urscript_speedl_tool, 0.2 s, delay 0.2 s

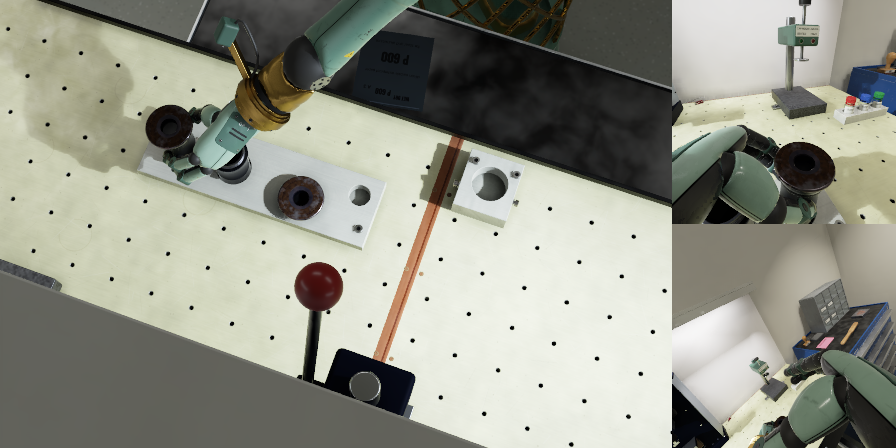R -69 741 712, 17 36 -92, -98 9 -15, 81, tips 13 -10 103, 18 89 104, 3 90 105. L -213 1124 425, -63 72 27, 35 -5 94, 32, tips 15 -12 104, 19 -57 105, 4 -56 105. Camera 1182, -3 96 28, 100 3 0

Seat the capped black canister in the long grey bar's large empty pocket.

speedl(in_tool([0.001, 0.001, 0.004, 0.00, 0.00, 0.00]), a=5) # right
rq_move(0) # right
set_thumb([0.000, 0.000, 0.000]) # right
set_index([0.000, 0.000, 0.000]) # right
set_middle([0.000, 0.000, 0.000]) # right
speedl(in_tool([-0.002, -0.003, 0.000, -0.01, -0.01, -0.01]), a=5) # left
rq_move(200) # left
set_thumb([-0.008, 0.002, 0.000]) # left
set_index([0.000, 0.000, 0.000]) # left
set_middle([0.000, 0.000, 0.000]) # left
